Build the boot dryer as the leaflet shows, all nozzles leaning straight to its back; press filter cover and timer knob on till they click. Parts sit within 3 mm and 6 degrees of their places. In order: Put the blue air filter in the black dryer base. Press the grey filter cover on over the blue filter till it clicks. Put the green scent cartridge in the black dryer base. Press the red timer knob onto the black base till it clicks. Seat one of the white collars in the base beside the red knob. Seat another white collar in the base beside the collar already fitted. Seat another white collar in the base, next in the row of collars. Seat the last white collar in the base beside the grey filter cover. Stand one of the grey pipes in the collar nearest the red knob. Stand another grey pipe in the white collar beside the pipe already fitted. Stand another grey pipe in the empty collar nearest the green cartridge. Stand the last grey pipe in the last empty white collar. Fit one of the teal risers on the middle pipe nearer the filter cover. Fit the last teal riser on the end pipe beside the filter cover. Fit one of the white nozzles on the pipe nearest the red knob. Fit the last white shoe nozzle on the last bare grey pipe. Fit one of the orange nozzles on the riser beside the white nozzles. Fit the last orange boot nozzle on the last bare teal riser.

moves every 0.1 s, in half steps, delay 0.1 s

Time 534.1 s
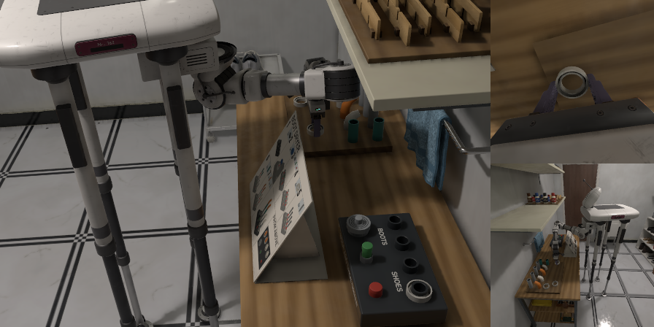C535 R546753649501600500499500600056e549664564

R545492393e438482412
R545490393e431482413
R543490393e429484423
R541490392e429484431
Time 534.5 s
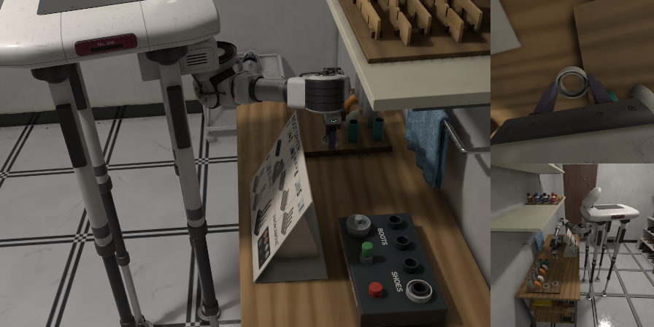C535 R555752626501600500499500600056e536660544

R539492392e430486439
R539492390e430488445
R537492389e433492452
R535490389e437494459
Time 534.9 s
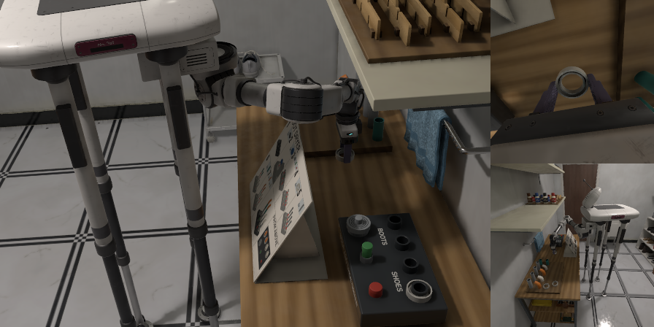C535 R563750603500600500499500600056e521657531

R531490388e438496464
R531490388e443498469
R531490388e448500474
R529492388e454504477
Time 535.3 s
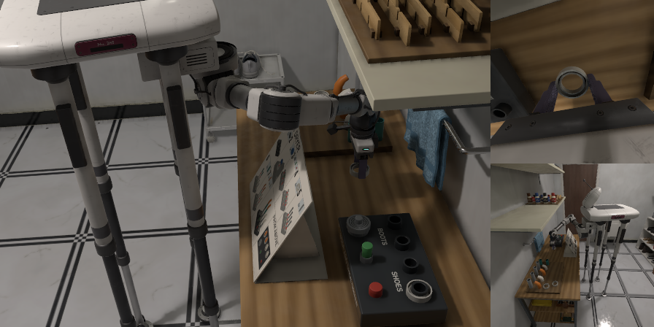C535 R570747579500600500499500600056e508657523

R527492387e457504480
R525490387e463504483
R524490386e470506487
R522492386e476506490
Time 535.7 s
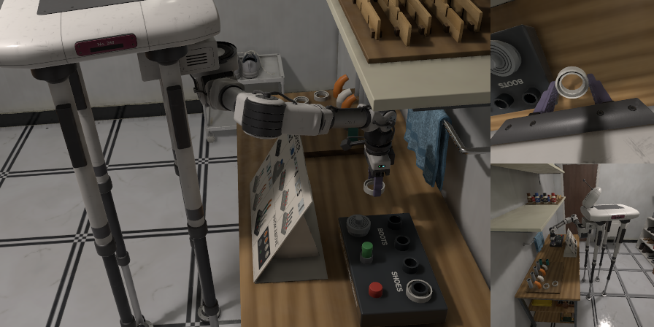C535 R576745556500600500499500600056e499658519

R522492386
R520490386
R518490385e491514494
R516492385e497510497
